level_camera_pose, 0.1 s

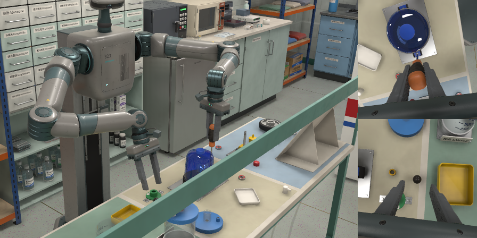R -75 916 1561, 25 94 -23, -68 0 -74, 58. L 169 824 1808, 0 100 0, -68 0 73, 29. Base. Camera 1020, 1 38 92, 100 -3 0
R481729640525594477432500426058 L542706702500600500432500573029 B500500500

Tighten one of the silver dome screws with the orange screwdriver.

L542706702500600500401500512019
